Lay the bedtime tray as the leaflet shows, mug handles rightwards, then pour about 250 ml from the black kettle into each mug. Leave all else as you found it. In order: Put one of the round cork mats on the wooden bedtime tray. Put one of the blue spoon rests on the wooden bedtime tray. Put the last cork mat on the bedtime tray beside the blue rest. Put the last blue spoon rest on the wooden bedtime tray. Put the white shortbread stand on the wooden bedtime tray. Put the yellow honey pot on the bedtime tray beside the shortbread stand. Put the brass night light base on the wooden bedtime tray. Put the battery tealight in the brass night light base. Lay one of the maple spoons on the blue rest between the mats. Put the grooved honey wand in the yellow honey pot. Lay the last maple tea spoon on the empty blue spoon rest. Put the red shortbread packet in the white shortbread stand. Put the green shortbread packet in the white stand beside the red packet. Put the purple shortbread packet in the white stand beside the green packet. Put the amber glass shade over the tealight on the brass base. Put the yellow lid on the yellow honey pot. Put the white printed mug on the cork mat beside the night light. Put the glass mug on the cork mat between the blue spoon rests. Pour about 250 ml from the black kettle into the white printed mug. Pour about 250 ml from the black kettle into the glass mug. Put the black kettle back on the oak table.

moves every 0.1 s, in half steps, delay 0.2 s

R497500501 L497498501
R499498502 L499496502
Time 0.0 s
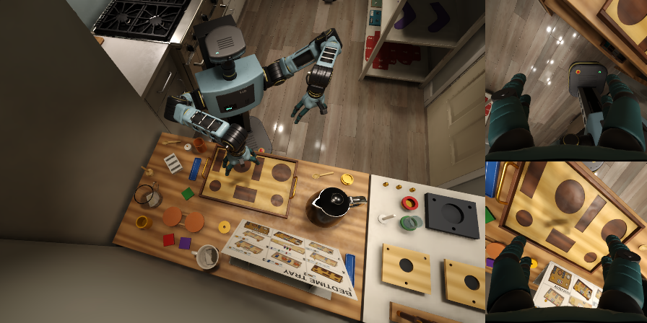C567 R478709334500600500595500532112t519434631i519566631m481566631r481434631e420673379 L553710391500600500405500468112t519566631i519434631m481434631r481566631e576680460

R499492502e503494499 L499490502e499492497
R498482503e501484498 L499482502e501482498
R496470502e501472498 L496472502e501472498
R496462502e501462498 L496462502e501462498
R497452501e501454498 L497452501e499452497
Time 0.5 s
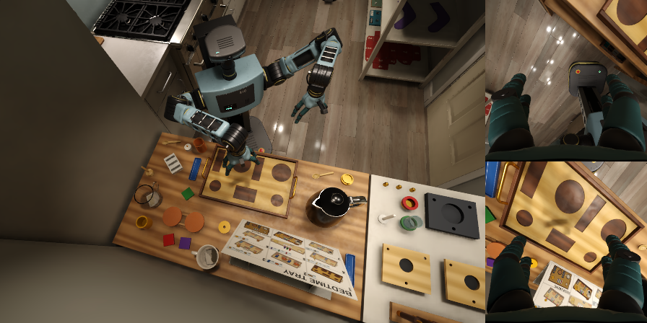C567 R478707334500600500595500532112t519434631i519566631m481566631r481434631e420671379 L553708391500600500405500468112t519566631i519434631m481434631r481566631e576678460

R499444502e504448498 L499442502e499444497
R499434502e506446499 L499434502e497440498
R497432501e507446500 L499432502e497440498
R497434501e507446500 L496434502e496440495
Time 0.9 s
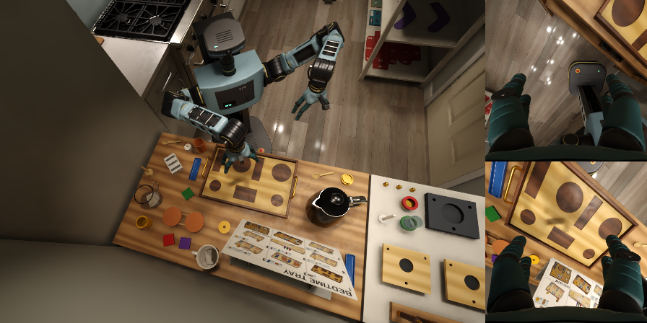C567 R478699334500600500595500532112t519434631i519566631m481566631r481434631e420663379 L553700391500600500405500467112t519566631i519434631m481434631r481566631e576670460

R496440502e504446500 L497440501e498442496
R498442503e503446499 L497442501e499444497
R498444503e501446498 L497444501e499444497
R499446502e501446498 L496446502e501444498
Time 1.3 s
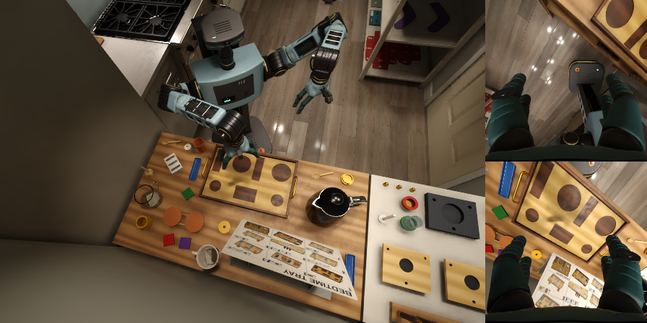C567 R478688334500600500595500532112t519434631i519566631m481566631r481434631e421654380 L553690391500600500405500468112t519566631i519434631m481434631r481566631e575660460

R497446501e501446498 L498444503e501444498
R497442501e503446499 L499442502e499444497
R496444502e501446498 L499442502e499444497
R496442502e503446499 L497442501e499444497
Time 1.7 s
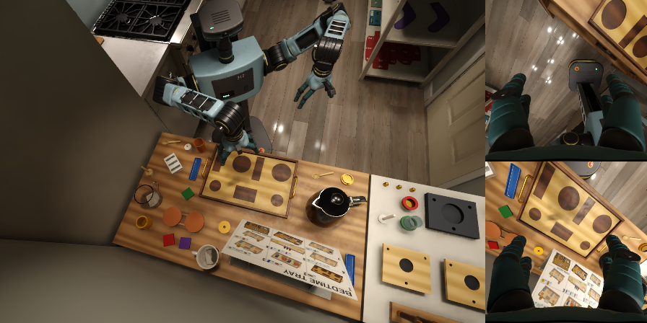C567 R479680334500600500595500532112t519434631i519566631m481566631r481434631e421647380 L553682391500600500405500468112t519566631i519434631m481434631r481566631e576653460

R496444502e501446498 L497444501e499444497
R497446501e501446498 L497446501e499444497
R499444502e501446498 L496444502e499444497
R499442502e504446498 L498442503e499442497
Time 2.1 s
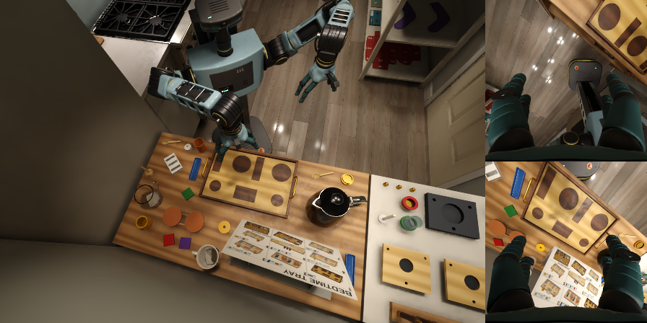C567 R478670334500600500595500532112t519434631i519566631m481566631r481434631e421635380 L553671391500600500405500468112t519566631i519434631m481434631r481566631e575642460

R498444503e501446498 L498442503e499444497
R496444502e503446499 L499442502e499444497
R496444502e503446499 L497442501e499444497
R497442501e503446499 L497442501e499444497
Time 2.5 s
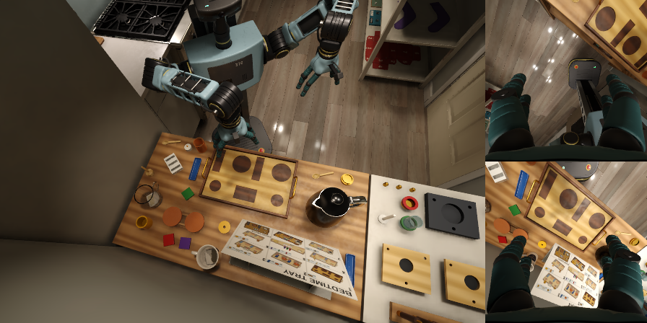C567 R479661334500600500595500532112t519434631i519566631m481566631r481434631e421626380 L553662391500600500405500468112t519566631i519434631m481434631r481566631e576633460

R497442501e503446499 L496444502e499442497
R496444502e501446498 L496446502e501444498
R498444503e501446498 L496444502e499444497
R498444503e501446498 L497444501e499444497
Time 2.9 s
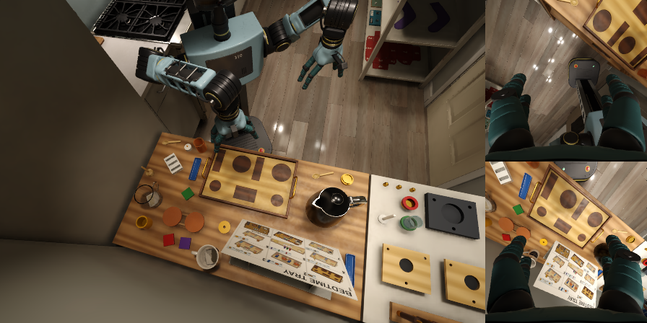C567 R478652333500600500595500532112t519434631i519566631m481566631r481434631e421617380 L553653391500600500405500468112t519566631i519434631m481434631r481566631e576623460

R496444502e503446499 L499442502e499442497
R497446501e503446499 L499444502e499444497
R497444501e503446499 L498444503e499444497
R498446503e501446498 L496446502e501444498
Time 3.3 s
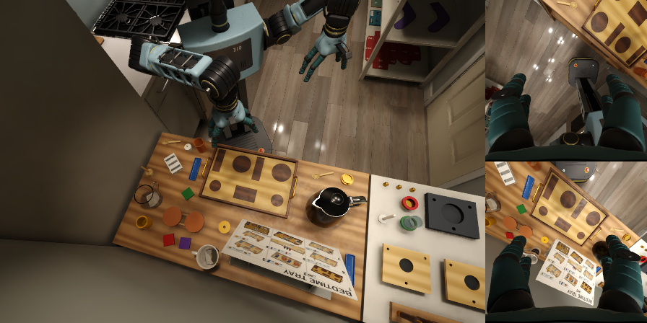C567 R478644334500600500595500532112t519434631i519566631m481566631r481434631e421610380 L553645391500600500405500468112t519566631i519434631m481434631r481566631e576617460

R498452503e498446496 L496452502e501446498
R496460502e498452496 L496460502e503452499
R496470502e499466497 L496470502e501464498
R497482501e501480498 L499480502e501478498
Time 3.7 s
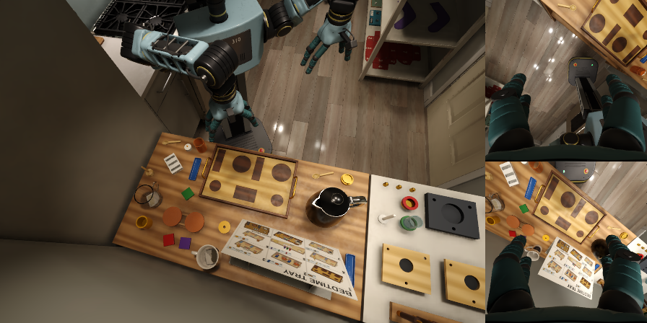C567 R479635334500600500595500532112t519434631i519566631m481566631r481434631e420601380 L553636391500600500405500468112t519566631i519434631m481434631r481566631e576607460

Re503494499
hold
hold
hold
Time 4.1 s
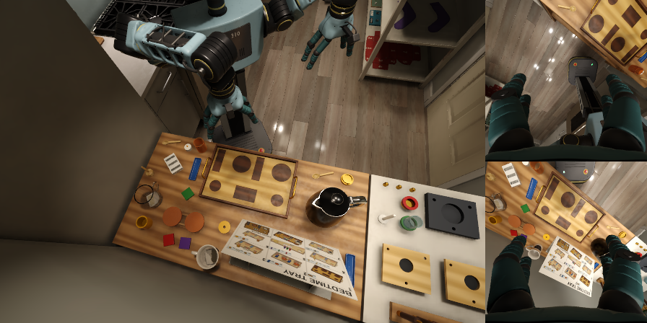C567 R478631334500600500595500532112t519434631i519566631m481566631r481434631e420596379 L553633391500600500405500468112t519566631i519434631m481434631r481566631e576603460

hold
R496500502 L496498502
R498504496499500494500
R497512489498500492500
R497522482498500485500
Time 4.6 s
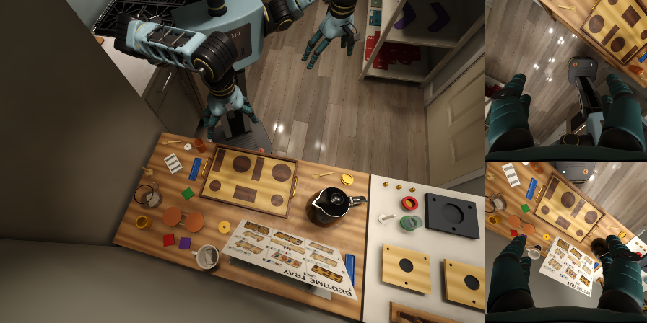C567 R479632333500600500595500532112t519434631i519566631m481566631r481434631e420596379 L553633391500600500405500468112t519566631i519434631m481434631r481566631e576603460

R499530476498500480500
R500538469497500475500
R503546464494500468500
R504552463494502461500
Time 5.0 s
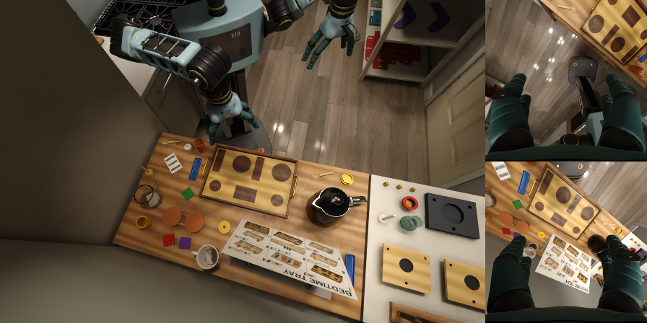C567 R479636329510599499594491532112t519434631i519566631m481566631r481434631e415598377 L553633391500600500405500468112t519566631i519434631m481434631r481566631e576603460

R506554464492502455500
R508552468492504448500
R511550471489506442500 L496498502
R510544476489508434500
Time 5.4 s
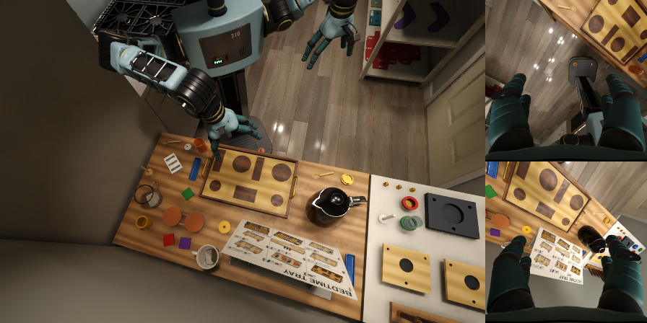C567 R481645323533594495590470532112t519434631i519566631m481566631r481434631e403603373 L553633391500600500405500468112t519566631i519434631m481434631r481566631e576603460

R509534485487510426500
R504516493486514421500
R498498503484518415500
R487476513483522410500
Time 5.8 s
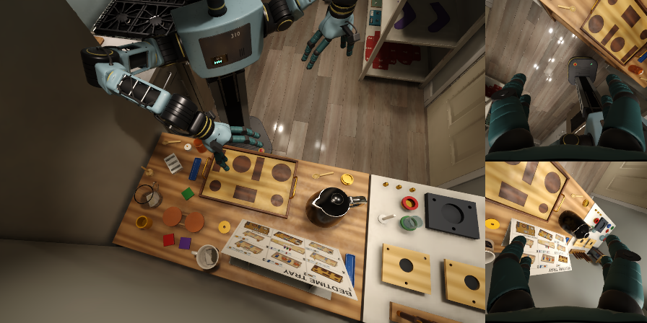C567 R484651319562578488577444531112t519434631i519566631m481566631r481434631e390610371 L553633391500600500405500468112t519566631i519434631m481434631r481566631e576603460

R473452525483526402500
R450428535479532397500
R426404544474536394500
R405378552462538394500
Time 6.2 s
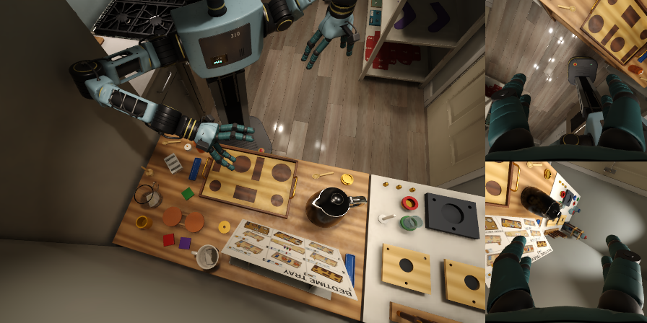C567 R483646320589537473544415530112t519434631i519566631m481566631r481434631e371623374 L553633391500600500405500468112t519566631i519434631m481434631r481566631e576603460

R495498504498500499500 B500500500
hold
L490496501
hold
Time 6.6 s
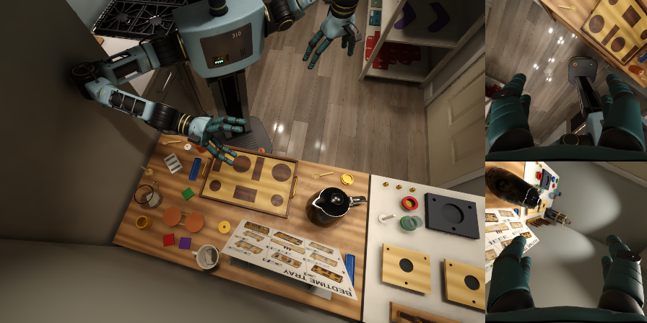C567 R480641323592518466529410532112t519434631i519566631m481566631r481434631e362631379 L554633392500600500405500467112t519566631i519434631m481434631r481566631e576603460

R495496504
hold
B502504497
R496498502 B507512490
B514522480
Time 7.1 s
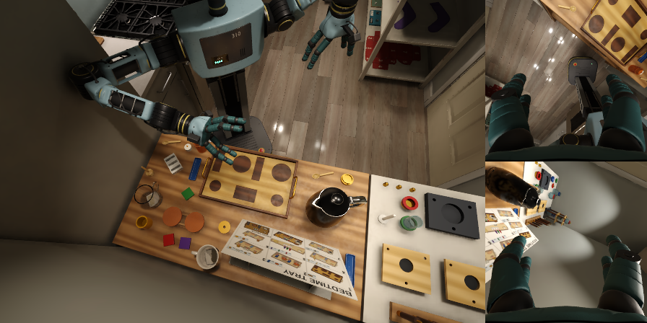C567 R480641323592518466529410532112t519434631i519566631m481566631r481434631e362630380 L553633391500600500405500468112t519566631i519434631m481434631r481566631e576603460

B521532471
B527541465
B531548460
B534552456
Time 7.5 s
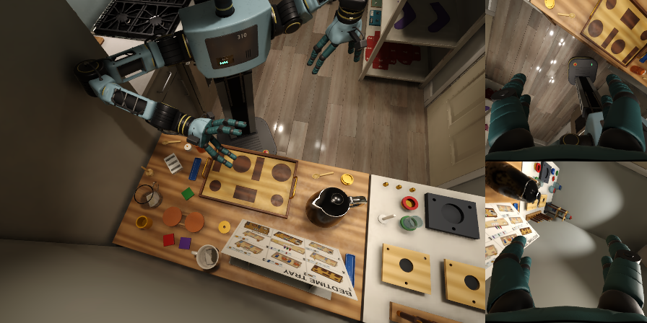C567 R482641318589517459531410530112t519434631i519566631m481566631r481434631e371630383 L561632381500600500403500475112t519566631i519434631m481434631r481566631e591603446

B536554453
B536554453
B534551455
R495498504 B530546459
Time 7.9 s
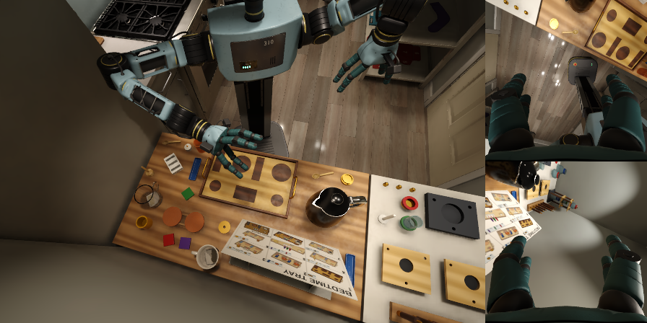C567 R491641308583518447535410525112t519434631i519566631m481566631r481434631e388630389 L577633359500600500401500489112t519566631i519434631m481434631r481566631e614603421

B526539465
B521531473
B514522481
B507512490
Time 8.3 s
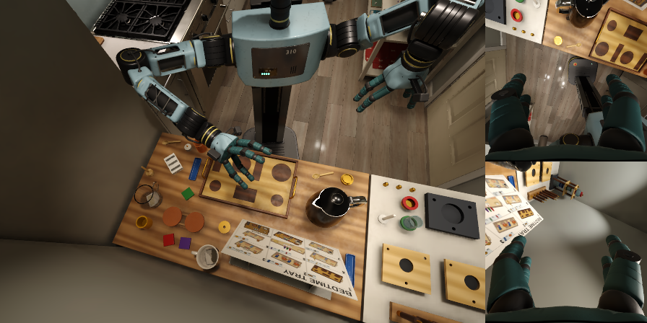C567 R494641301577518439538410521112t519434631i519566631m481566631r481434631e398630392 L585633343500600500400500499112t519566631i519434631m481434631r481566631e626603404

hold
hold
hold
hold
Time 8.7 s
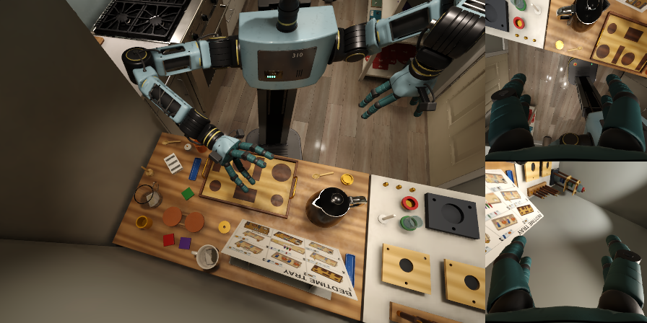C567 R494641299576517437538410520112t519434631i519566631m481566631r481434631e402631393 L586632340500600500400500501112t519566631i519434631m481434631r481566631e631603396

hold
hold
hold
R500498504500500500500
